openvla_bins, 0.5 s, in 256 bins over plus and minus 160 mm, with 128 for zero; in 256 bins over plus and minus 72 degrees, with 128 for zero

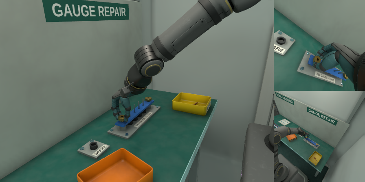R -45 83 613, 4 94 33, -70 -21 69, 18, tips 12 25 104, 20 55 105, 5 55 104. Base. Camera 1142, -3 -94 -35

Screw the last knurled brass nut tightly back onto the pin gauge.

128 128 129 132 222 163 10 127 120 132 128 133 130 128 133 130 128 128 128
